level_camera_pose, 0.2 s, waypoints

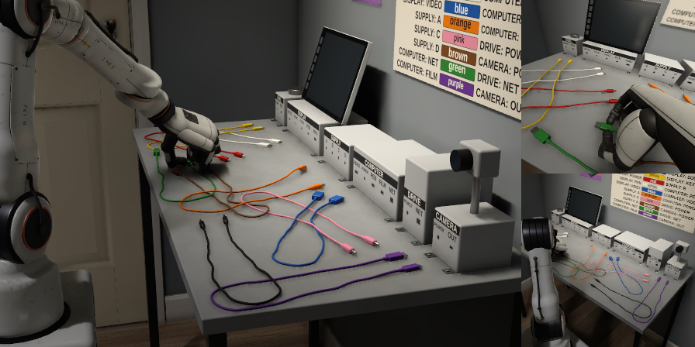R -174 529 1694, -13 91 39, 96 2 29, 4, tips 23 48 154, 26 83 156, 9 64 88, -15 61 79, -32 59 72. Base. Camera 1327, 0 31 95, 100 1 0
R456632674487591539596502529004t500500500i500500500m500500500r500500500l500500500 B500500500

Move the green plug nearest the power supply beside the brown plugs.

R456633674487591539596502529014t501493501i499507500m500499508r500498506l501497504
